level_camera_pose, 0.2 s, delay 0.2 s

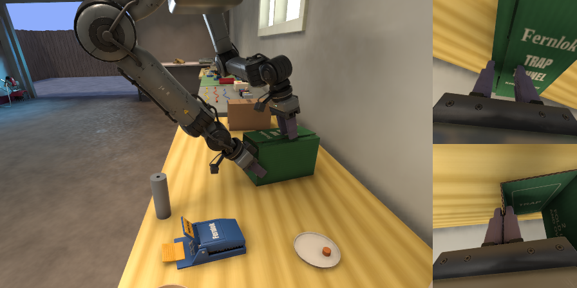R 134 391 649, 67 71 21, -31 1 95, 6. L 231 276 704, 29 96 6, -31 3 95, 36. Base. Camera 447, -1 40 91, 100 3 0
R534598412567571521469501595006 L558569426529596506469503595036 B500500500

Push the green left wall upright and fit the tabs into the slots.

R534598412567571521470501595000 L558571426529596506469504595036
